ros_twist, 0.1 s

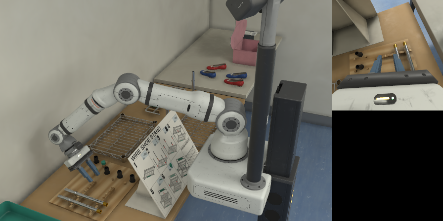R 568 235 130, -64 2 -77, 17 98 -11, 32. Base. Camera -275 1255 1196, 37 -77 -51, -91 -42 -3

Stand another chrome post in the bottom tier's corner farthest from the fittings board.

twist: {linear: {x: 0.023, y: 0.113, z: -0.132}, angular: {x: 0.32, y: -0.03, z: 0.54}}
gripper: {position: 0.032}
cmd_vel: {linear: {x: 0.000, y: 0.000}, angular: {z: 0.00}}
